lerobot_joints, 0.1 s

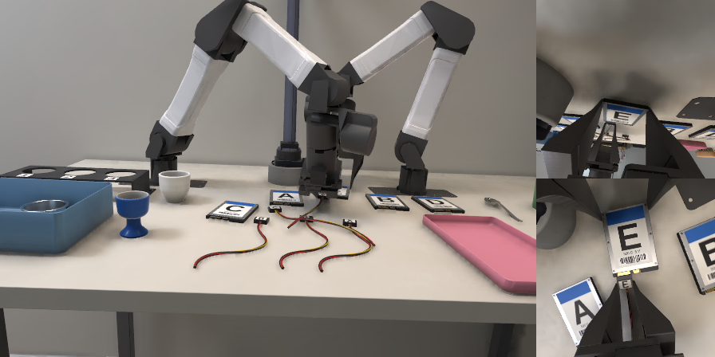R joints 60 33 93 59 69 74, 155 68 16, -34 11 -93, 26 97 1, 23. L joints 109 -15 143 54 120 94, 48 116 14, 49 -13 -86, 26 97 0, 69. Camera 938 -71 224, -97 2 -23, 1 100 4
{"right_j1.pos": 60.3, "right_j2.pos": 32.7, "right_j3.pos": 93.1, "right_j4.pos": 59.0, "right_j5.pos": 69.5, "right_j6.pos": 74.4, "right_grip.pos": 30, "left_j1.pos": 108.7, "left_j2.pos": -14.6, "left_j3.pos": 142.6, "left_j4.pos": 54.1, "left_j5.pos": 120.2, "left_j6.pos": 94.2, "left_grip.pos": 92}

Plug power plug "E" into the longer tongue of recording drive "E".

{"right_j1.pos": 60.3, "right_j2.pos": 32.5, "right_j3.pos": 93.5, "right_j4.pos": 59.0, "right_j5.pos": 69.4, "right_j6.pos": 75.3, "right_grip.pos": 17, "left_j1.pos": 108.7, "left_j2.pos": -15.0, "left_j3.pos": 142.8, "left_j4.pos": 53.7, "left_j5.pos": 120.0, "left_j6.pos": 93.1, "left_grip.pos": 86}
